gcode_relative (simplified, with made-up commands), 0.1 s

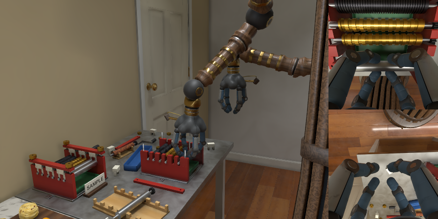R 464 -76 981, 0 -1 -100, 32 95 -1, 31, tips 0 -25 178, 26 0 179, 0 26 178, -26 0 179. L 413 250 846, 10 4 -99, 96 -28 9, 29, tips 0 25 176, 23 2 176, -3 -23 176, -23 -3 176. Base. Camera -462 944 1309, 81 -54 -23, -56 -83 -3

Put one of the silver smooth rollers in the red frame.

T2 G91 G1 X-0.1 Y-0.4 Z-2.6 A0.0 B0.0 C0.0 S13.6
T2 M100 (thumb) 0.0 -1.0 0.0
